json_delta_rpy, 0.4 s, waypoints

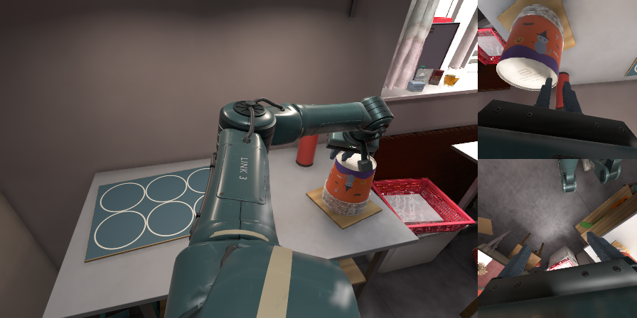R 317 -269 1005, 0 0 -100, 0 100 0, 110. L 660 108 851, 51 12 -85, -9 99 9, 22. Base. Camera 7 215 1259, 79 23 -57, 28 -96 0

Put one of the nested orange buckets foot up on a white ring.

{"right": {"position": {"x": 0.1, "y": 0.0, "z": 0.0}}, "left": {"position": {"x": 8.5, "y": 1.9, "z": -15.3}, "rotation": {"roll": 0.0, "pitch": -0.1, "yaw": 0.0}, "grip": 0.13}, "base": {"forward": -0.3, "left": 0.2, "turn_left": 0.0}}
